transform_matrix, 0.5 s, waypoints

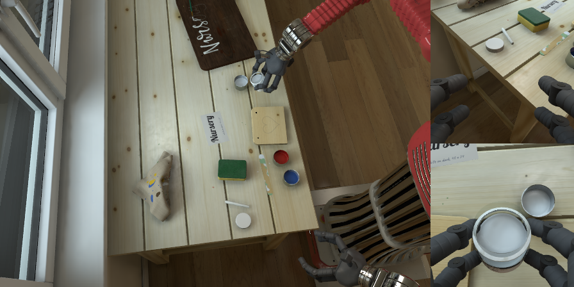R 489 -463 95, 42 3 -91, -2 -100 -4, 41, tips 19 -29 146, 18 29 146, -18 29 146, -18 -29 146. L 444 126 110, 63 -56 -54, -67 -74 -1, 72, tips 19 44 147, 18 -43 146, -18 -44 147, -18 44 147. Camera 699 234 1167, -2 -41 -91, -99 12 -3
right matrix: 0.908 -0.015 0.419 0.489 -0.030 -0.999 0.028 -0.463 0.418 -0.038 -0.908 0.095; gripper: 0.041; thumb: 0.019 -0.029 0.146; index: 0.018 0.029 0.146; middle: -0.018 0.029 0.146; ring: -0.018 -0.029 0.146
left matrix: 0.399 -0.670 0.626 0.444 -0.367 -0.742 -0.561 0.126 0.840 -0.006 -0.542 0.110; gripper: 0.072; thumb: 0.019 0.044 0.147; index: 0.018 -0.043 0.146; middle: -0.018 -0.044 0.147; ring: -0.018 0.044 0.147

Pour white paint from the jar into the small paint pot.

right matrix: 0.978 -0.144 0.150 0.497 -0.142 -0.990 -0.025 -0.512 0.152 0.003 -0.988 0.079; gripper: 0.027; thumb: 0.019 -0.015 0.142; index: 0.018 0.009 0.140; middle: -0.018 0.008 0.140; ring: -0.018 -0.008 0.140
left matrix: 0.399 -0.671 0.625 0.444 -0.367 -0.741 -0.562 0.126 0.841 -0.005 -0.542 0.110; gripper: 0.071; thumb: 0.019 0.045 0.147; index: 0.018 -0.043 0.147; ring: -0.018 0.045 0.147
